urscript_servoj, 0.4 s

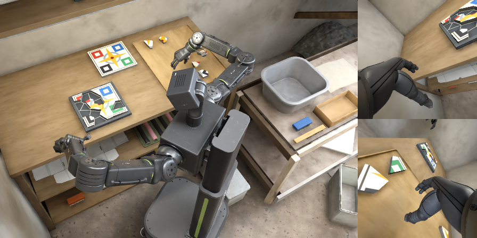R joints 102 105 -105 96 121 -65 -83, 376 -512 65, 20 -10 -97, 48 88 1, 63, tips 13 2 104, 20 77 105, 5 77 105, -8 34 55, -17 33 50. L joints -33 134 16 116 79 -25 57, 518 268 111, 0 -1 -100, -98 18 0, 79, tips 13 7 104, 20 -85 106, 5 -85 105, -8 -34 55, -18 -33 50. Torso joints 636. Base. Camera -242 790 1492, 25 -54 -80, -87 -48 6
servoj([1.7762, 1.8358, -1.8339, 1.6794, 2.1118, -1.1325, -1.4471]) # right
rq_move(57) # right
set_thumb([0.013, 0.002, 0.104]) # right
set_index([0.020, 0.077, 0.105]) # right
set_middle([0.005, 0.077, 0.105]) # right
set_ring([-0.008, 0.034, 0.055]) # right
set_little([-0.017, 0.033, 0.050]) # right
servoj([-0.5712, 2.3345, 0.2758, 2.0303, 1.3713, -0.4435, 0.9952]) # left
rq_move(5) # left
set_thumb([0.013, 0.007, 0.104]) # left
set_index([0.020, -0.085, 0.106]) # left
set_middle([0.005, -0.085, 0.105]) # left
set_ring([-0.008, -0.034, 0.055]) # left
set_little([-0.018, -0.033, 0.050]) # left
set_torso([0.636])
set_base([0.000, 0.000, 0.0000])

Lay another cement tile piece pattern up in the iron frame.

servoj([1.7766, 1.8901, -1.8651, 1.3870, 2.2114, -1.2809, -1.8051]) # right
rq_move(56) # right
set_thumb([0.013, 0.002, 0.105]) # right
set_little([-0.018, 0.033, 0.049]) # right
servoj([-0.5725, 2.3356, 0.2764, 2.0288, 1.3723, -0.4435, 0.9946]) # left
set_index([0.020, -0.084, 0.106]) # left
set_ring([-0.008, -0.034, 0.056]) # left
set_little([-0.018, -0.033, 0.049]) # left
set_base([0.000, 0.000, 0.0001])
